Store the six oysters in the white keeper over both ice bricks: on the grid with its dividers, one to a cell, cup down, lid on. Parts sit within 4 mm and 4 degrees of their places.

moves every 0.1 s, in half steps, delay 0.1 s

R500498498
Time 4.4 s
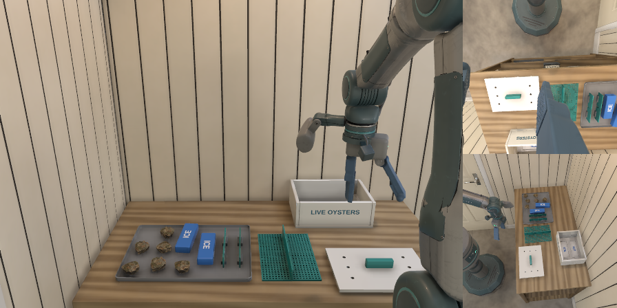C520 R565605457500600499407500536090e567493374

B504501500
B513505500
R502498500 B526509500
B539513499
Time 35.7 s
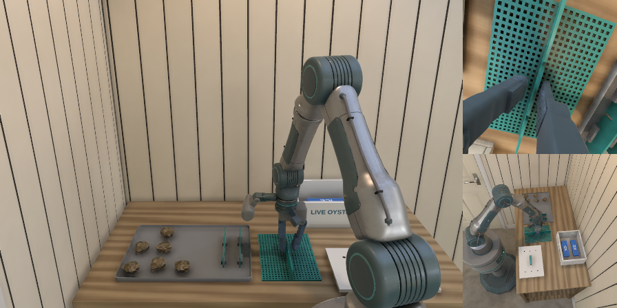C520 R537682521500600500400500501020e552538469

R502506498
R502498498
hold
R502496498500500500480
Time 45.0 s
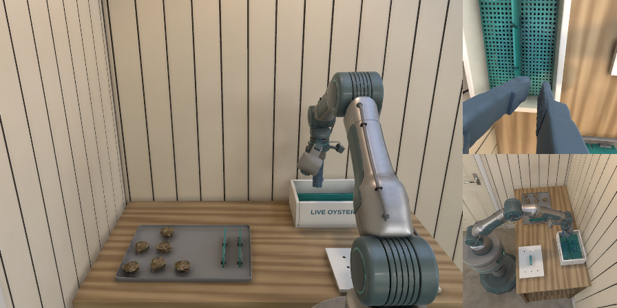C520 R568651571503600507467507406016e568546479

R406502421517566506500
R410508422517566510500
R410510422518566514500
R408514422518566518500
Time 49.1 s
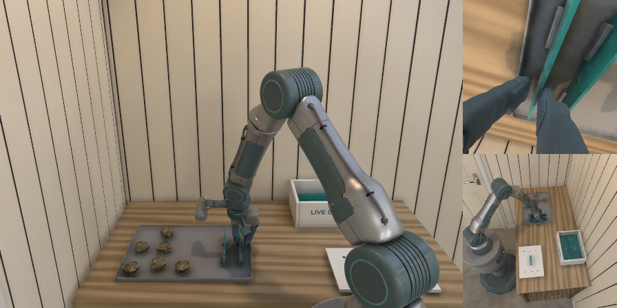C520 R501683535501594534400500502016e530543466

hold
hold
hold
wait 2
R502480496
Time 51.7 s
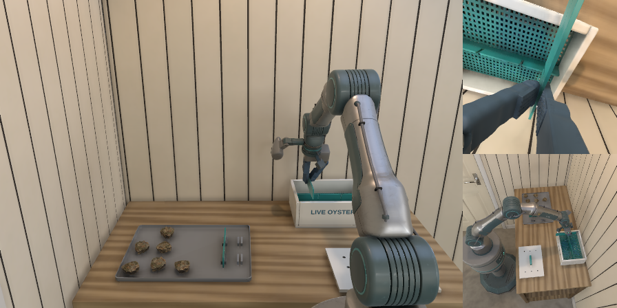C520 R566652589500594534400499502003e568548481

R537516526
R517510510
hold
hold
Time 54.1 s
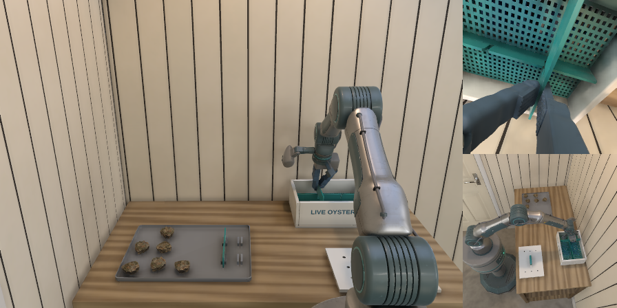C520 R575664596499594534400498501003e573558488

R500508498
R502508498
R502508496
R502508496
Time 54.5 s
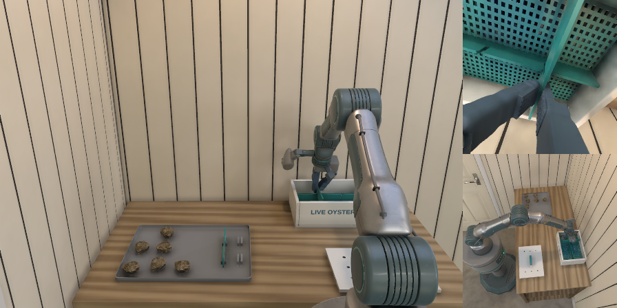C520 R575666596499594534400498501003e573559489

R502508498
R502508498
R500508498
R500508496
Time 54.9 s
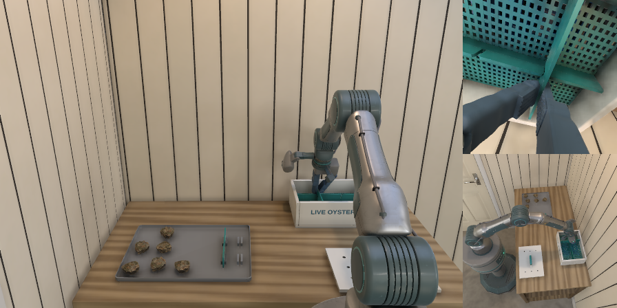C520 R575669596499594534400498501003e573560490

R500508496
R502508498
R502508498
R502508498
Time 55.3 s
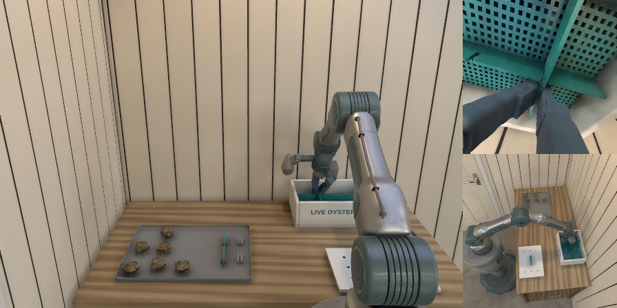C520 R575671596499594534400498501003e573561491

R502504496
hold
hold
R502498498500500500500
hold
hold
hold
R502496498
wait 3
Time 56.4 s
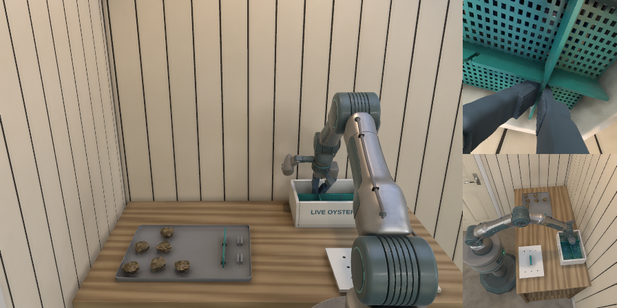C520 R575672596499594534400498501003e573562491

hold
R500496496500500500510
R500496496500500500508
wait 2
R500500498
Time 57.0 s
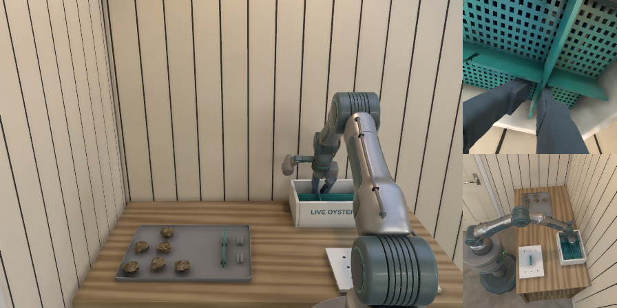C520 R575672596499594534400498501014e573562491

R500502496
R498502496
R500500496
hold
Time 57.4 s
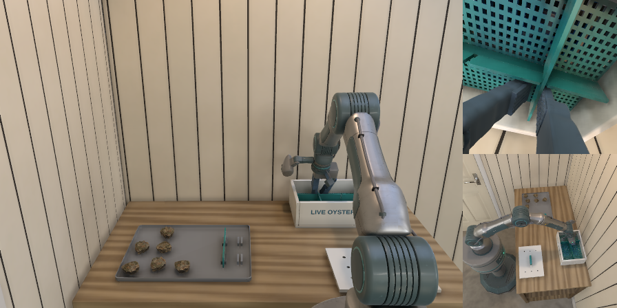C520 R575672596499594534400498501014e573562491

hold
hold
R500478496
R500460496
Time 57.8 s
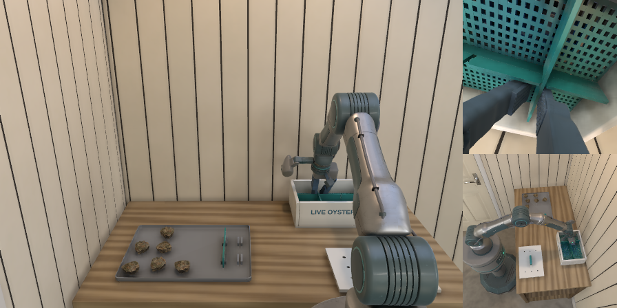C520 R575672596499594534400498501014e573562491

R502442496
R499438494
R488428485
R472428471
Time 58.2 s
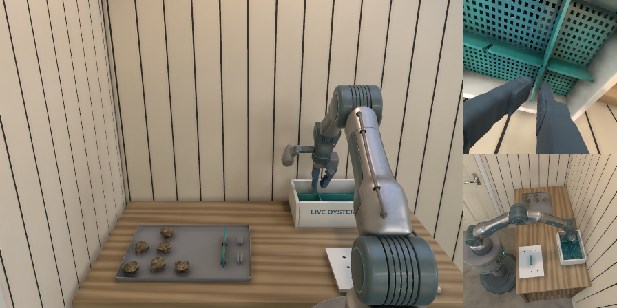C520 R574661595499594534400498501014e573557488

R450440450
R434460434498500500500
R425476427
R423486427
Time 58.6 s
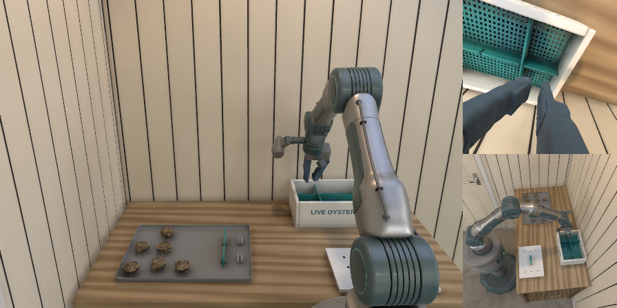C520 R562650584499594534400498501014e568545479

R422494425500500498500
R422498423
R422502423
R424506425500500500500
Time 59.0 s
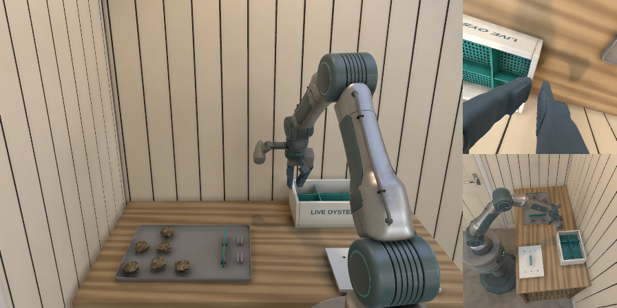C520 R546649568500594534400500502014e560536468

R424508425
R422510425500500500500
R422512425502500500500
R422516425
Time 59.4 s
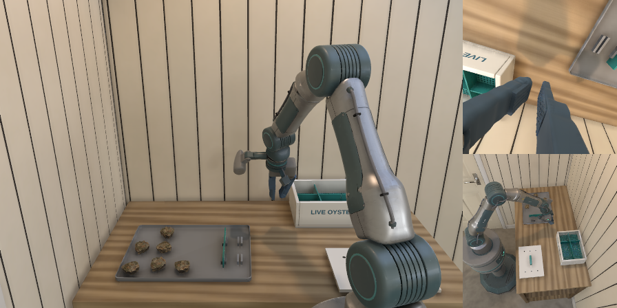C520 R529652552501594535400500502014e553531460

R423518427502500502500
R425520427502500502500
R425524427502500502500
R425528427
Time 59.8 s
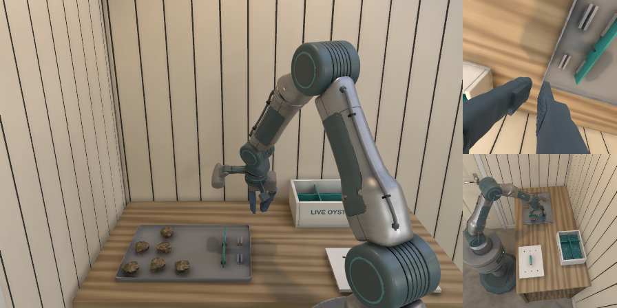C520 R512656537501593537400500502014e545528453

R427532428502500500500
R434536435
R452536451500500502500
R470530469
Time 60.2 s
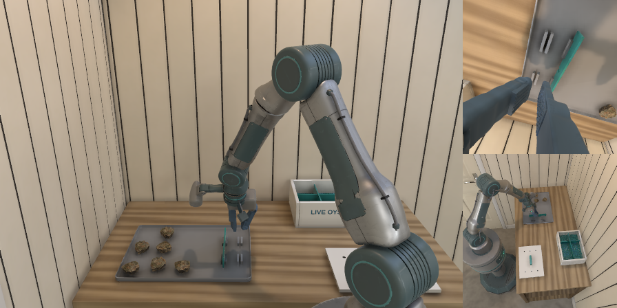C520 R497664523502592539400501502014e535530450

R488516483
R497504494
hold
hold
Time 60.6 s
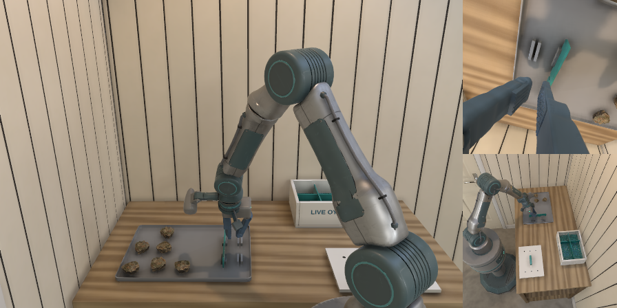C520 R495667520501592538400500502014e531531450

R491502511
R481508526
R474514537
R473516540502500500500
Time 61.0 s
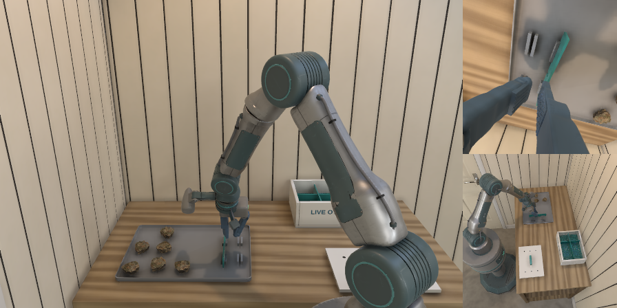C520 R492669524501592538400500502014e530533452

R478524535
R487530530
R497534523
R502534516
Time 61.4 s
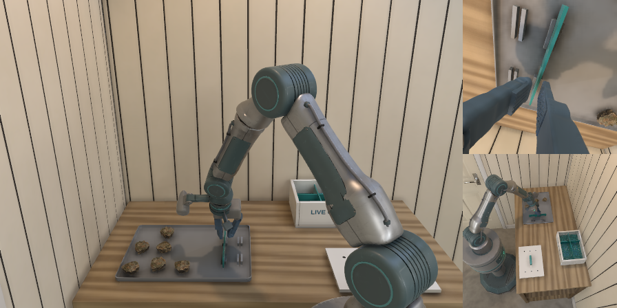C520 R487675532501592539400500502014e525540459

R503530512
R505524509
R503514506
hold
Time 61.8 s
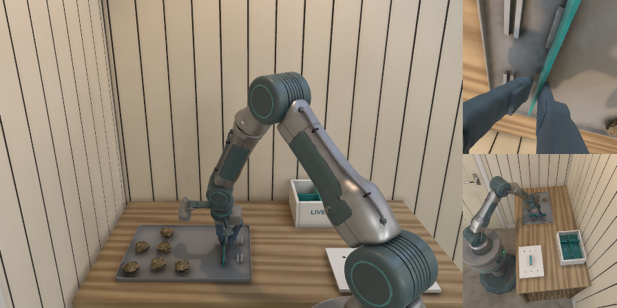C520 R488682535501592539400500502014e523545463

R500498498
hold
hold
R502498498500500500486
hold
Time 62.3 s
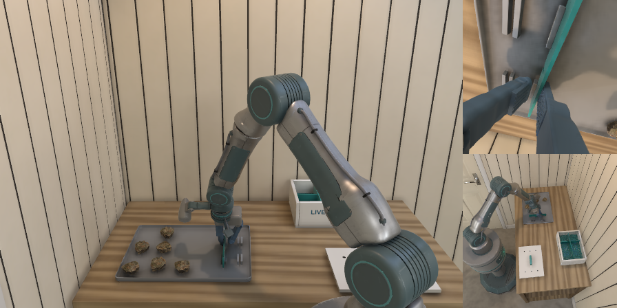C520 R488682535501592539400500502014e523546464

hold
hold
hold
hold
R502480498
